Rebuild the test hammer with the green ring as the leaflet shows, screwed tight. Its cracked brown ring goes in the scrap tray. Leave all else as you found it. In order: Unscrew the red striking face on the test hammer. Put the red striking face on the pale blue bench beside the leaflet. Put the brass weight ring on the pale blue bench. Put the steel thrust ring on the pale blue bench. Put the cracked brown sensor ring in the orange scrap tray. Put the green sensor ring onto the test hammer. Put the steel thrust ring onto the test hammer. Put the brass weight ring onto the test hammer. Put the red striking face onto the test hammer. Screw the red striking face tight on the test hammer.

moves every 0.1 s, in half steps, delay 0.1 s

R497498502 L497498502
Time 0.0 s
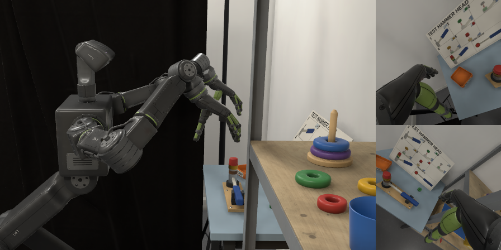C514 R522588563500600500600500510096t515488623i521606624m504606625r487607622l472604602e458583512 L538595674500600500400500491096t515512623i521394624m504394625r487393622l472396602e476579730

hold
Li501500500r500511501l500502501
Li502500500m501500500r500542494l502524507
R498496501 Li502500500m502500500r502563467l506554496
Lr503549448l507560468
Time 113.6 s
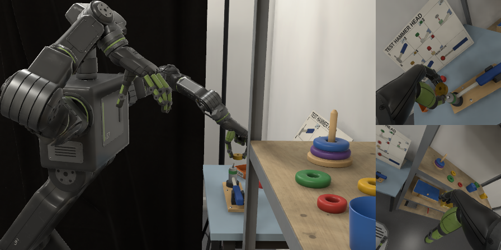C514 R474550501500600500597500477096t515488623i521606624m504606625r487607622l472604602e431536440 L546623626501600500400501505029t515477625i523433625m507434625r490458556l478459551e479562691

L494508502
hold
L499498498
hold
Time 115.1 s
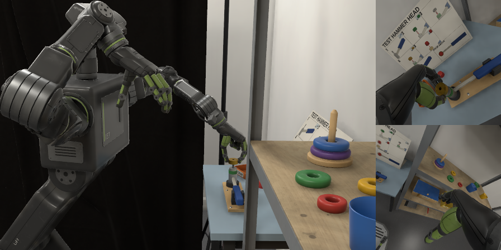C514 R475550501500600500597500477096t515488623i521606624m504606625r487607622l472604602e431536440 L543628627500600500400500504029t515477625i523433625m507434625r490458556l478459551e477564691

L497508499
L498508501
L498508501
L499508498
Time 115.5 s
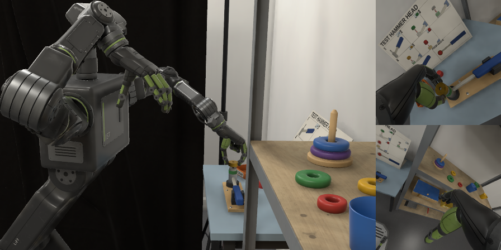C514 R475550501500600500597500477096t515488623i521606624m504606625r487607622l472604602e431536440 L543630627500600500400500504029t515477625i523433625m507434626r490458556l478459551e478564691

L499508498
L497508499
L497508499
L497508499
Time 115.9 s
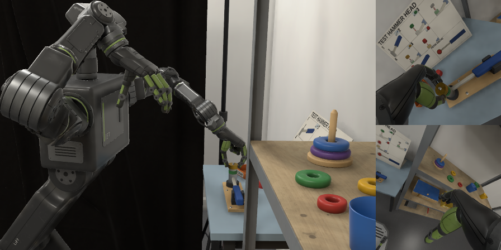C514 R475550501500600500597500477096t515488623i521606624m504606625r487607622l472604602e431536440 L543633627500600500400500504029t515477625i523433625m507434625r490458556l478459551e478564691

L498496501
L498496501
hold
hold
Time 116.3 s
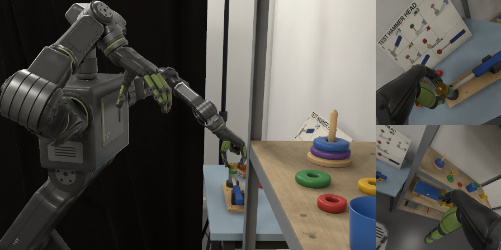C514 R474550500500600500597500477096t515488623i521606624m504606625r487607622l472604602e431536440 L543632627500600500400500504029t515477625i523433625m507434626r490458556l478459551e478564691

hold
hold
L499500498500498500500t500492498i500504499m499504498r500499500
L499498498500496500500t500499500i500501500m500501500r500500499
Lt500502500i500498500m500498500r500501500
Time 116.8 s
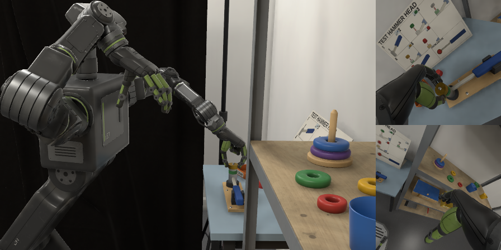C514 R474550500500600500597500477096t515488623i521606624m504606625r487607622l472604602e431536440 L543633627500600500400500503029t515478625i524433625m506434625r490458556l478459551e478564691

L497496499t500503500i500496500m501496500r500501500
L497480499t500507500i500492500m500490500r500500502l500500501
L503462501t500507500i500491500m500488500r500501504l501502503
L527454504t500504500m500492500l501502505
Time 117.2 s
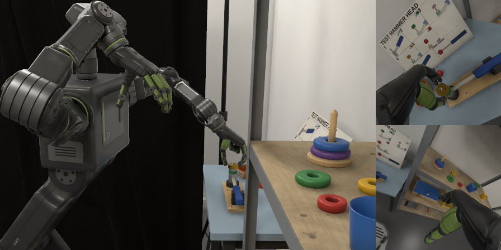C514 R475550501500600500597500477096t515488623i521606624m504606625r487607622l472604602e431536440 L543630627500600500400500502042t515483625i524426626m507426626r490459557l478459552e478564691

L555456507500502500500m500497500r500501506l500501503
L582474508l500500502
L599498512500502500500r500500504l500500502
L593530510500502500500
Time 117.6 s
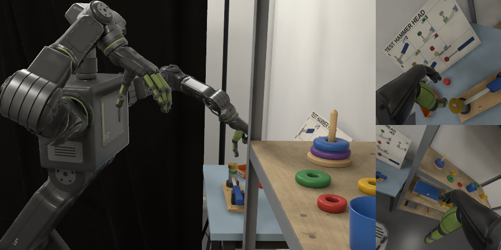C514 R474550501500600500597500477096t515488623i521606624m504606625r487607622l472604602e431536440 L557623629500600500400500503049t514485625i524422625m507421626r490460564l478461556e482562689

L576556510r500500502l501500502
L546574508e538512470
L519580504501502497500l500500502
L504566502l500500501
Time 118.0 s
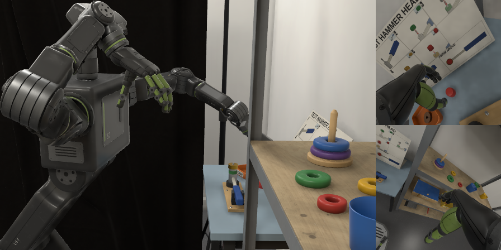C514 R475550500500600500597500477096t515488623i521606624m504606625r487607622l472604602e431536440 L572636631499600500400499504049t514485625i524422625m507421626r490460566l479461559e493563682

L497546499
L496522501
L497506499
hold
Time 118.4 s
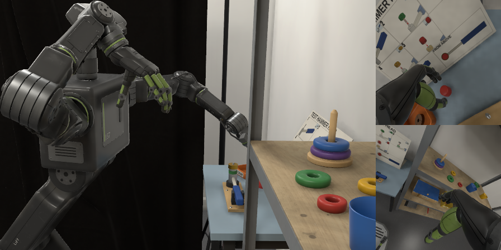C514 R475550501500600500597500477096t515488623i521606624m504606625r487607622l472604602e431536440 L572645631500600500400500505049t514485625i524422625m507421626r490460566l479461559e495567680

hold
hold
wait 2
L498514501t500499500i500501500m500501500
L498530501
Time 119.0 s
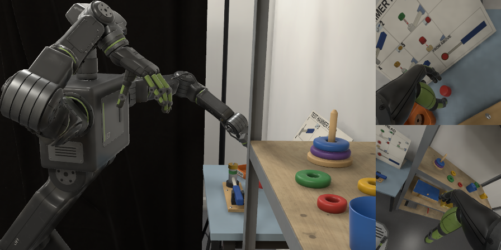C514 R475550500500600500597500477096t515488623i521606624m504606625r487607622l472604602e431536440 L572645631500600500400500505049t514485625i524422625m507421626r490460566l479461559e495567680

L498532501
L497526499
L496514501
hold
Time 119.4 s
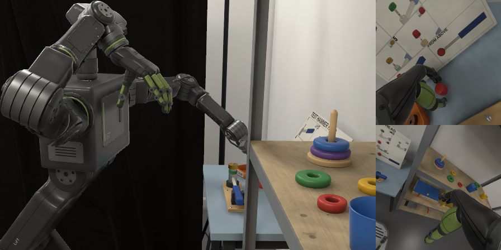C514 R475550500500600500597500477096t515488623i521606624m504606625r487607622l472604602e431536440 L572652631500600500400500505048t515485625i524422625m507422626r490460566l479461559e496569679

hold
hold
Lt500495500i500505500m500506500
L500498500
Lt500495500i500505500m500506500
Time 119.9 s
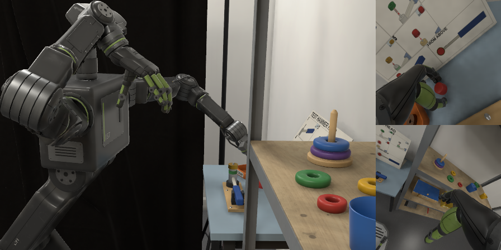C514 R475550500500600500597500477096t515488623i521606624m504606625r487607622l472604602e431536440 L572652631500600500400500505045t515484625i524424625m507423626r490460566l479461559e496570679

Lt500495500i500505500m500506500
Lt500495500i500505500m500506500
Lt500495500i500505500m500506500
Lt500495500i500505500m500506500
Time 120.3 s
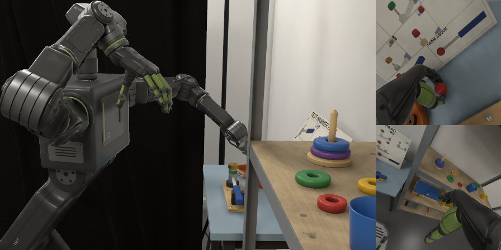C514 R475550500500600500597500477096t515488623i521606624m504606625r487607622l472604602e431536440 L572653631500600500400500505031t515477625i524431625m507432626r490460566l479461559e496570679

Lt500499500i500505500m500501500
Lt500496499i500501500m499502499
Lt501491498i499502499m499504498r500500498l500500499
Lt501486497i499504499m500506498r500500497l501500497
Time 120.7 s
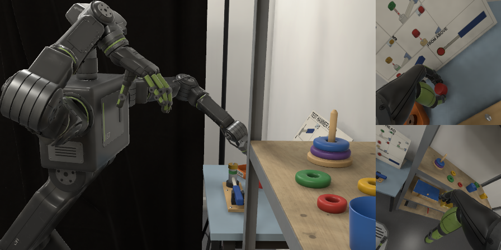C514 R475550500500600500597500477096t515488623i521606624m504606625r487607622l472604602e431536440 L572653631500600500400500505027t515476625i524434626m507434626r490460566l479461559e496570679

Lt501487497i499506498m500506498r500500497
L497494499t501487497i499507498m500507498r500500497l501499497
L497478499r500500497
L498460501r500500497l500500498
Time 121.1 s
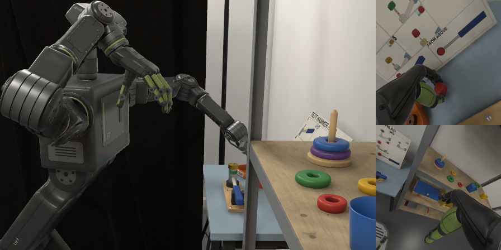C514 R475550500500600500597500477096t515488623i521606624m504606625r487607622l472604602e431536440 L572652631500600500400500505025t515474625i524434625m506435626r490460563l479461556e496570679

L498436501r500500497l500500498
L497416499500496500500
L494410499500476500500r500499497l500499498
L489414498500452500500e506470494
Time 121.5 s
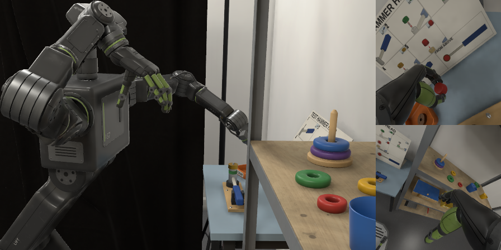C514 R475550501500600500597500477096t515488623i521606624m504606625r487607622l472604602e431536440 L572640631500600500400500504025t515474625i524434625m506435626r490460559l479460554e493566681

L483436497501426502500e527472475
L480460494501408502500r500499499l500499499
L480476494500400500500
L478482495500398500500
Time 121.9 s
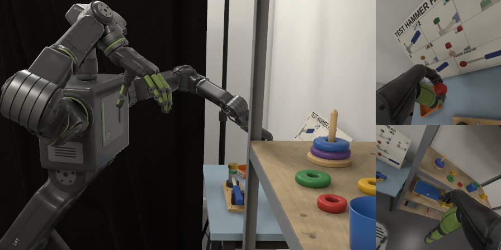C514 R474550501500600500597500477096t515488623i521606624m504606625r487607622l472604602e431536440 L569626631500600500411500454025t515474625i524434625m506435626r490459557l478459552e498561677

L479488497501398502500r499499499
L479492497501398502500
L476494497501398502500e542486434
L475496495501398502500e537460430
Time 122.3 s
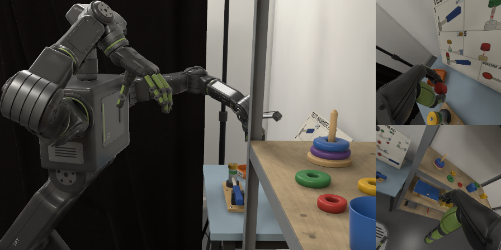C514 R475550500500600500597500477096t515488623i521606624m504606625r487607622l472604602e431536440 L565623630500600499467499405025t515474625i524434625m506435626r490458556l478458551e508561665

L478496495503398501500e530456432
L479496497503398501500e521474445
L479496497500398500500e515492461
L478498500500400500500e510508479
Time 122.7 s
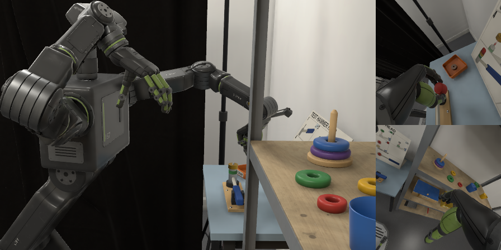C514 R475550500500600500597500477096t515488623i521606624m504606625r487607622l472604602e431536440 L560623629500600500542500409025t515474625i524434625m506435626r490458556l478458551e515553651

L478500500500400500500
L477500498500400500500
L477500498500400500500
L478498500500400500500
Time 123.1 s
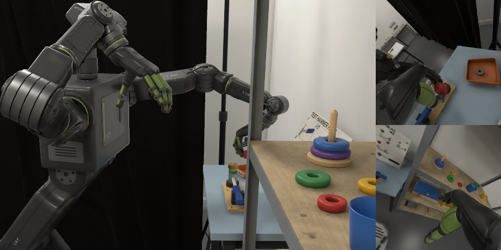C514 R475550500500600500597500477096t515488623i521606624m504606625r487607622l472604602e431536440 L555623628500600500593500464025t515474625i524434625m506435626r490458556l478458551e516556650

L478498500500400500500
L476498499499400498500
L476500499499400498500
L477498498497400499500
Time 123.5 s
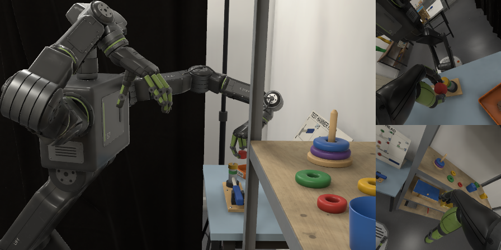C514 R475550500500600500597500477096t515488623i521606624m504606625r487607622l472604602e431536440 L551623628500600501592500538025t515474625i524434625m506435626r490458556l478458551e510559662

L479498497497400499500t500487497r500499500
L478500495499400498500
L479502497499408498500
L481504496499418498500
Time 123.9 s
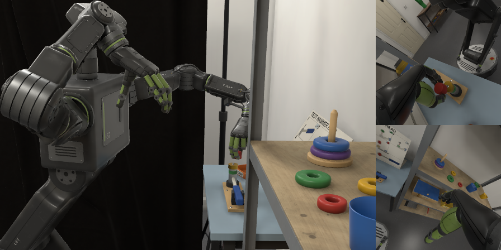C514 R475550501500600500597500477096t515488623i521606624m504606625r487607622l472604602e431536440 L546623627499600501540500592025t514474625i524434625m506435626r490457556l478458551e495560680

L486506497499438498500
L489508498499458498500
L493506497499480498500
hold
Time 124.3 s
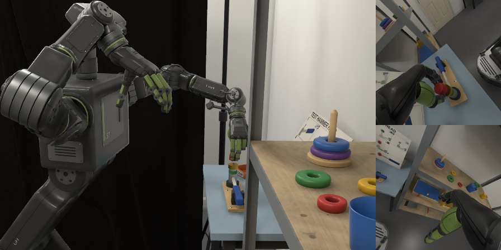C514 R474550501500600500597500477096t515488623i521606624m504606625r487607622l472604602e431536440 L543625627500600500493500600025t514474625i524434625m506435626r490457556l478458551e483561689

L499498498500500500500
hold
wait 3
L498500501
L500502500
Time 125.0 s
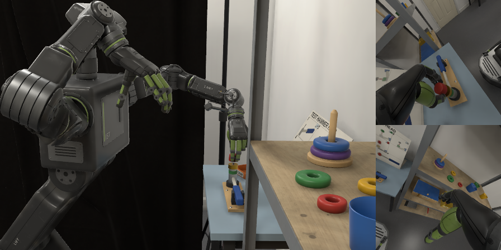C514 R475550501500600500597500477096t515488623i521606624m504606625r487607622l472604602e431536440 L543625627500600500491500600025t514474625i524434625m506435626r490457556l478458551e482562689

L500504500
L500506500
L499508498
L499510498
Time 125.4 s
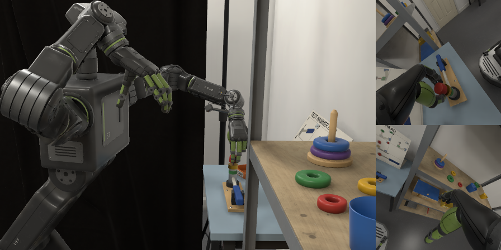C514 R475550501500600500597500477096t515488623i521606624m504606625r487607622l472604602e431536440 L544627627500600500491500600025t514474625i524434625m506435626r490457556l478458551e482562689

L497510499
L497498499
L498496501
hold
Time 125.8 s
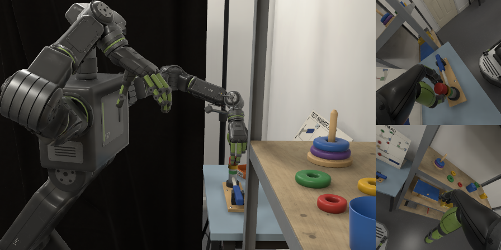C514 R474550500500600500597500477096t515488623i521606624m504606625r487607622l472604602e431536440 L544627627500600500491500600025t514474625i524434625m506435626r490457556l478458551e483562689

hold
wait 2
L498498501502506499500
L498498501502546499500t502485496i499507498m500508497
L498498501500588500500i499508498
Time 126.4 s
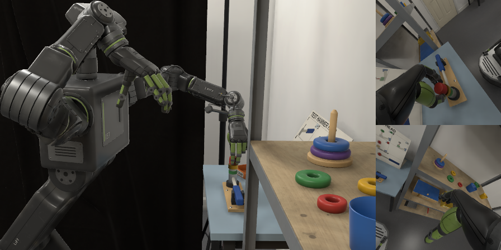C514 R475550500500600500597500477096t515488623i521606624m504606625r487607622l472604602e431536440 L544627627500600500492500600025t514474625i524434625m506435626r490457556l478458551e483562688

L498500501501606502500
L498500501501610502500t500486496
L497498502500608500500e569492430
L497498502502608499500
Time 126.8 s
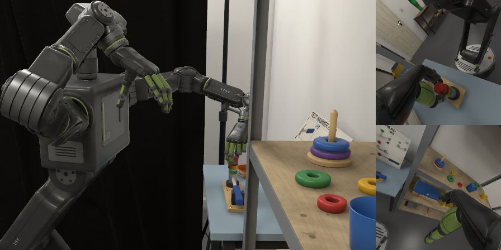C514 R475550500500600500597500477096t515488623i521606624m504606625r487607622l472604602e431536440 L544627627500600500562500579024t515473624i524433625m506435626r490457556l478458551e498562677

L497498502502608499500
L499500503503608501500
L499500503503610501500
L499498503502610499500e521476462
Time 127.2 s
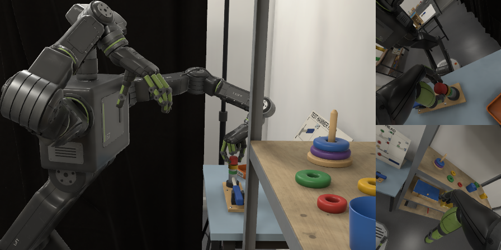C514 R475550500500600500597500477096t515488623i521606624m504606625r487607622l472604602e431536440 L543628627500600500600500509024t514474624i524434625m506435626r490457556l478458551e509561663

L499498503500608500500e515464468
L499500503500608500500t503485496
L498500504502608499500
L498500504502608499500
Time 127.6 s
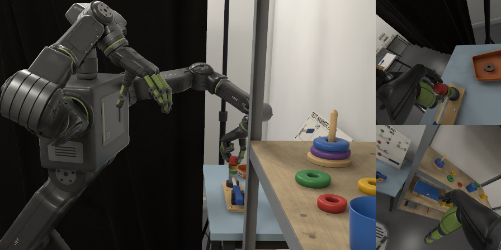C514 R475551500500600500597500477096t515488623i521606624m504606625r487607622l472604602e431536440 L543628627500600500573500432024t514474624i524435625m506435626r490457556l478458551e512555657

L499500503500608500500e484476520
L499500503500608500500
L498500501500608500500
L500500500500608500500
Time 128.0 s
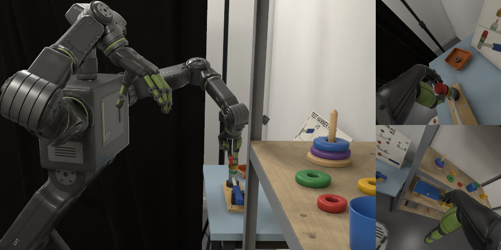C514 R474550500500600500597500477096t515488623i521606624m504606625r487607622l472604602e431536440 L543628627500600500499500400024t515475624i524435625m506436625r490457556l478458551e509551662

L500500500500608500500e446512571
L497500499500608500500e431532581
L498500501500610500500
L500500500500608500500
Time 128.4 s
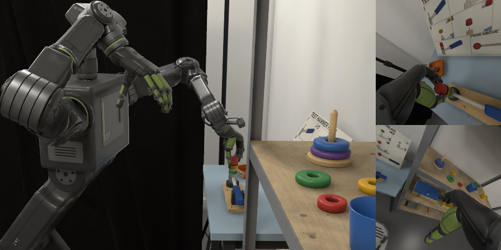C514 R475550500500600500597500477096t515488623i521606624m504606625r487607622l472604602e431536440 L543628627499600500426500433024t515474624i524435625m506436625r490457556l478458551e497553677

L499500498500602500500
L497500499500598500500
L497500499500588500500
L497500499498578501500t500484496
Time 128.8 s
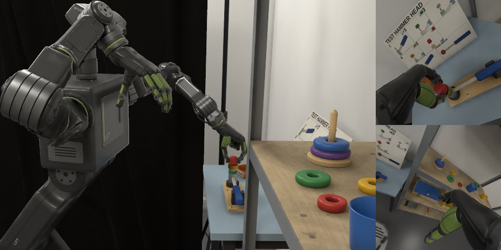C514 R474550501500600500597500477096t515488623i521606624m504606625r487607622l472604602e431536440 L543628627499600501400499505024t516474624i524434625m506436625r490457556l478458551e478560691

L498500501498572501500
L500498500497552499500
L500494500500522500500
hold
